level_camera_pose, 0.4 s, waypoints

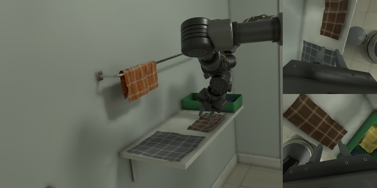R 336 427 1440, -22 96 15, -29 -21 93, 51. L 229 421 1226, -23 84 49, 73 49 -49, 32. Base. Camera 1339, -3 23 97, 99 12 0
R584607610478596515471479593051 L557605556477584549573549451032 B500500500

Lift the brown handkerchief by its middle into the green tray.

R580607608485598513495487599054 L555602554484586549575543450035
